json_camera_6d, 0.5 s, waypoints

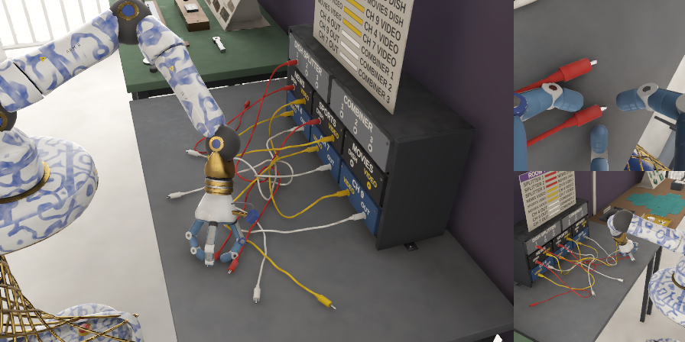R -94 192 1066, -9 99 10, -89 -4 -46, 36, tips 0 -26 133, 23 13 132, -23 13 133. Base. Camera 1628, -1 -80 -60
{"arm": {"position": [-0.094, 0.192, 1.066], "rotation": [0.449, 0.130, -0.884, -0.888, -0.038, -0.457], "gripper": 0.036, "thumb": [0.000, -0.026, 0.133], "index": [0.023, 0.013, 0.132], "middle": [-0.023, 0.013, 0.133]}, "base": [0.000, 0.000, 0.000]}

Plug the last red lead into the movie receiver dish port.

{"arm": {"position": [-0.091, 0.191, 1.076], "rotation": [0.141, 0.145, -0.979, -0.963, -0.208, -0.169], "gripper": 0.006, "thumb": [0.000, -0.013, 0.127], "index": [0.009, 0.005, 0.124], "middle": [-0.008, 0.005, 0.124]}, "base": [0.000, 0.000, 0.000]}
